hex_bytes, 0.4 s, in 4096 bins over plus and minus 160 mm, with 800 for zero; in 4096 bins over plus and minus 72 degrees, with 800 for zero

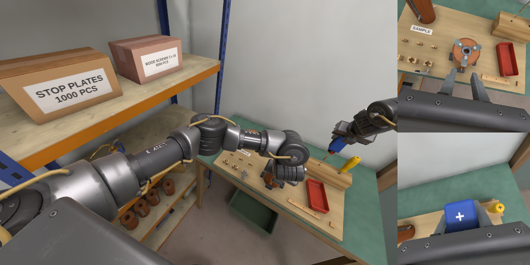R 637 465 470, 36 82 45, 78 0 -63, 42. L 337 556 347, 33 84 43, 79 0 -61, 32. Base. Camera 741, 0 67 74, 100 0 0

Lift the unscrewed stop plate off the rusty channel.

79080589A800800800B5B80C803908800800800B57800800800
